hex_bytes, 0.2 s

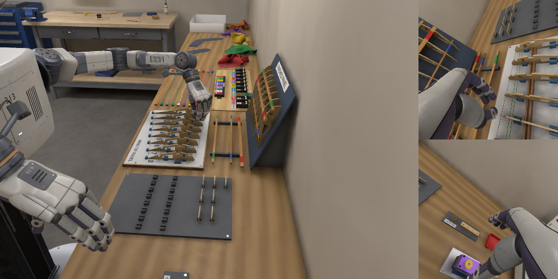R -218 383 328, 0 100 -1, 100 0 -7, 96, tips 15 -12 123, 21 106 124, 4 106 125, -13 107 122, -28 104 102. L -41 561 1049, 0 100 -4, -56 3 83, 11, tips 15 -34 124, 24 -60 125, 6 -60 125, -10 -40 66, -22 -39 60. Base. Camera 646, 0 54 84, 100 -1 0

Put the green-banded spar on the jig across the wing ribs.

80080080080080080000080080080080080080080080080080080080080080080079C7818067E57F463AE31800800800800800800800800800800800800800800800800800800
